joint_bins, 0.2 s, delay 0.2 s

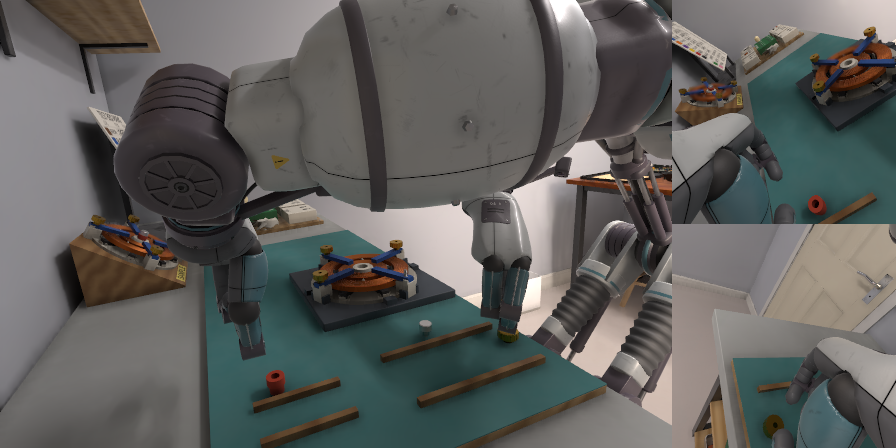R joints 136 9 -109 112 61 -50 69, 581 262 46, -1 0 -100, 66 75 -1, 19, tips 24 31 133, 25 86 135, 9 54 93. L joints 127 34 -101 53 134 -75 -77, 910 224 90, 0 0 -100, -1 100 0, 17, tips 24 -32 133, 26 -85 135, 9 -54 93. Torso joints 363. Base. Camera 923 626 313, -30 -92 -25, -94 33 -9

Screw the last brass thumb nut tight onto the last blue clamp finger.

125 127 127 127 124 128 129 41 128 128 128 128 128 128 128 128 128 128 128 128 128 128 128 128 36 128 128 128 128 128 128 128 128 128 128 128 128 128
